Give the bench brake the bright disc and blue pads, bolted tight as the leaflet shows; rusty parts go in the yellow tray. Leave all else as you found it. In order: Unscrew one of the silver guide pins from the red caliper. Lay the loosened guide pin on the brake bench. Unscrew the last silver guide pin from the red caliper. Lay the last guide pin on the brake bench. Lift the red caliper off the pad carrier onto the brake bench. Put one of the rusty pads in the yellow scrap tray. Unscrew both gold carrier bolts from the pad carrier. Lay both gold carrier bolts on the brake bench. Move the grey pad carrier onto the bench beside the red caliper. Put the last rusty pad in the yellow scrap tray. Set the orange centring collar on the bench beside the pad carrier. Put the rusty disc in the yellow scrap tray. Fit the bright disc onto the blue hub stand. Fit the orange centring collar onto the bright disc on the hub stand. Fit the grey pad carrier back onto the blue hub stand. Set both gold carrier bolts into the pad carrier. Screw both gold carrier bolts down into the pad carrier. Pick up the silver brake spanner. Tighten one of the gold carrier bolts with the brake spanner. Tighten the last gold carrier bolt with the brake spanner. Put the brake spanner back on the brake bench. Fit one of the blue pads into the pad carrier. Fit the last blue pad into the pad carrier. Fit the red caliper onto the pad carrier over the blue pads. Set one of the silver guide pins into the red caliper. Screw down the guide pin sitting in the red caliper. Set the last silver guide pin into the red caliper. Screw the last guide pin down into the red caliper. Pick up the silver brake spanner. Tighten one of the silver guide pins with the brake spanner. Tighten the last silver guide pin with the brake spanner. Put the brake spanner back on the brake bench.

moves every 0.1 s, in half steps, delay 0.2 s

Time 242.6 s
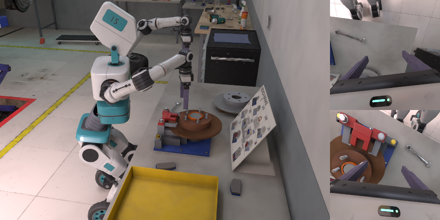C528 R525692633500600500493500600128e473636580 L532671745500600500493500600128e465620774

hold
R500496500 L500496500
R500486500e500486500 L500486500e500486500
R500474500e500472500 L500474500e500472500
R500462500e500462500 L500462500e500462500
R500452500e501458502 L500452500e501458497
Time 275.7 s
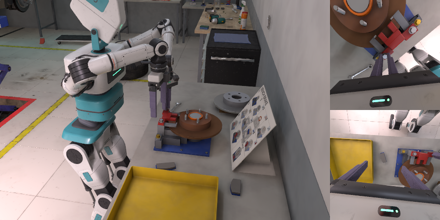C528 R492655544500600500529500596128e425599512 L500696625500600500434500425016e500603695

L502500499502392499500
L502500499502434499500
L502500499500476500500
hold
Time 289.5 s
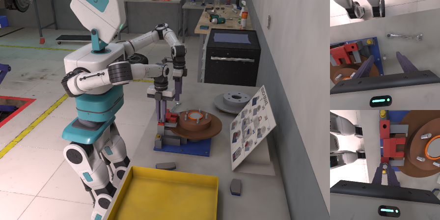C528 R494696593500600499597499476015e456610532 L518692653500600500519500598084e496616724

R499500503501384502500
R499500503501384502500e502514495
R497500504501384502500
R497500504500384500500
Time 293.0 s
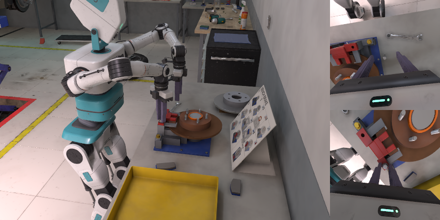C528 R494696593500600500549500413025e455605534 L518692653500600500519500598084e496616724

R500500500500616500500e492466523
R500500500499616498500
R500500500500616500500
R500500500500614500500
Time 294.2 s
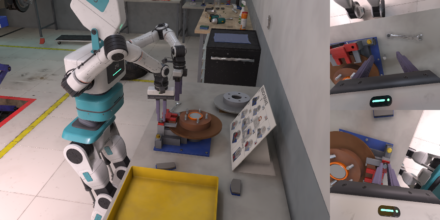C528 R494696593500600500400500508016e450589547 L518692653500600500519500598084e496616724

R500500500500472500500
R500500500500426500500
R500500500500396500500e508526473
R500500500500386500500
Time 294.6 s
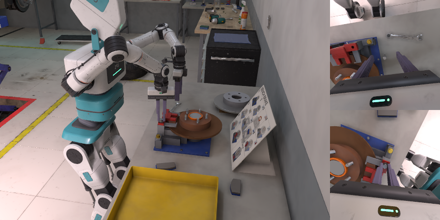C528 R494696593500600500400500500015e450589546 L518692653500600500519500598084e496616724

R500500500500384500500
R500500500500384500500
R500500500500386500500
R501500502500386500500
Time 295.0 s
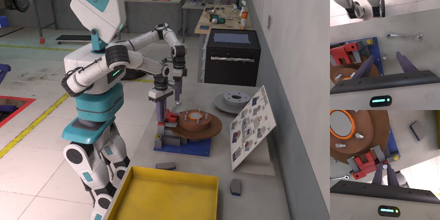C528 R494696593500600500441500419015e452596540 L518692653500600500519500598084e496616724

R501500502500384500500e506524485
R501500502500384500500
R501500502500384500500
R501500502500384500500
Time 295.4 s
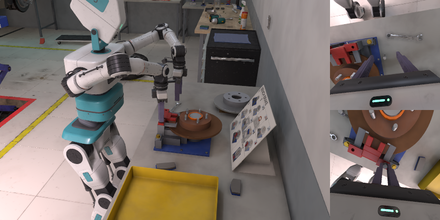C528 R494696593500600500523500403015e454602535 L518692653500600500519500598084e496616724

R502500504500384500500e506522490
R502500504500384500500
R500500504500384500500
R500500504501384502500
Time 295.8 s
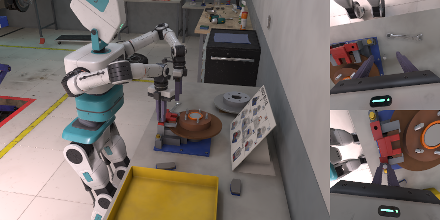C528 R494696593500600500584500446015e455608532 L518692653500600500519500598084e496616724

R500500504501384502500e503518494
R500500504500384500500
R499500503500384500500
R497500504501384502500
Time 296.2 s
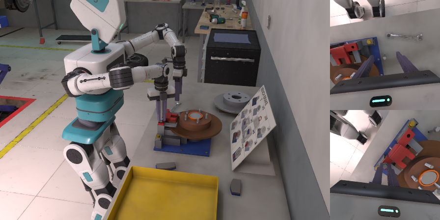C528 R494696593500600500595500530015e456613530 L518692653500600500519500598084e496616724

R497500504501384502500e503514496
R497500504501384502500
R497500504501384502500
R496500502501384502500
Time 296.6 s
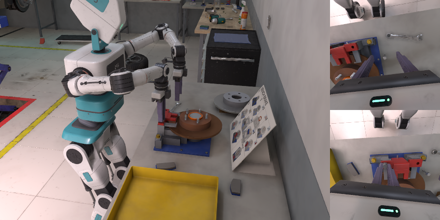C528 R494696593501600500528500596015e457617529 L518692653500600500519500598084e496616724

R496500502501410502500e502508499
R496500502498456501500
hold
hold
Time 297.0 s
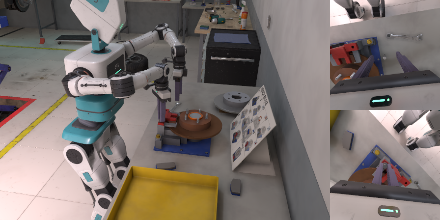C528 R494696593500600500458500591015e457620528 L518692653500600500519500598084e496616724

R498500501501502502510
hold
hold
hold
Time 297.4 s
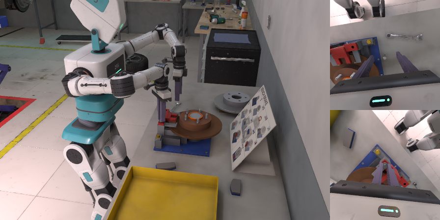C528 R494696593500600500456500590015e457620528 L518692653500600500519500598084e496616724

R500500500500508500500
R500500500500546500500
R500500500500588500500
R500500500500608500500
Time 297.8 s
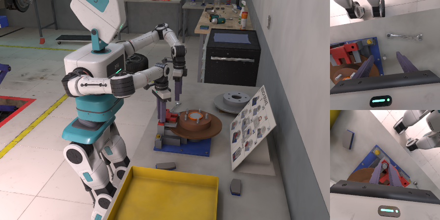C528 R494696593500600500463500593025e457620528 L518692653500600500519500598084e496616724

R500500500500610500500e497482504
R500500500500610500500
R500498500500612500500
R500500500500612500500e496480505
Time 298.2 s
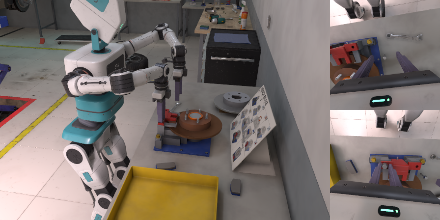C528 R494696593500600500540500592025e457618529 L518692653500600500519500598084e496616724

R500500500500610500500
R500500500500610500500
R500500500502612499500e495478507
R500500500500612500500
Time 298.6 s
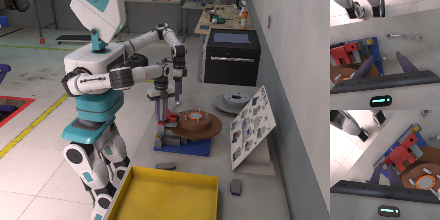C528 R494696593500600500595500532025e456614530 L518692653500600500519500598084e496616724

R500500500500610500500
R500500500500610500500
R500500500500612500500e495476512
R500500500500612500500
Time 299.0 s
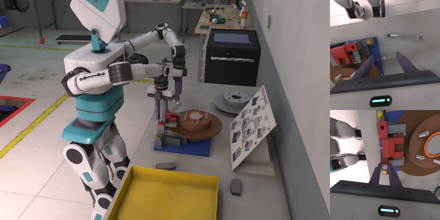C528 R494696593500600500587500451025e456609532 L518692653500600500519500598084e496616724

R500498500500610500500
R500500500500610500500e492470515
R500500500499610498500
R500500500499610498500
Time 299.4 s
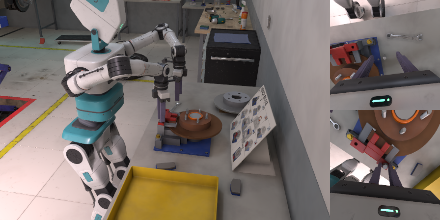C528 R494696593500600500531500405025e455604534 L518692653500600500519500598084e496616724

R500500500500604500474
R500500500500566500500
hold
R500500500500502500500
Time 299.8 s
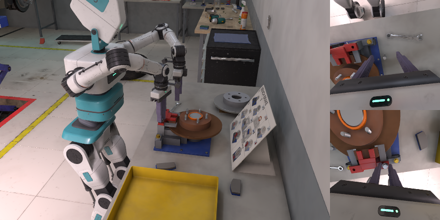C528 R494696593500600500447500415025e453598538 L518692653500600500519500598084e496616724

hold
hold
R500500500500492500500
R500500500500450500500
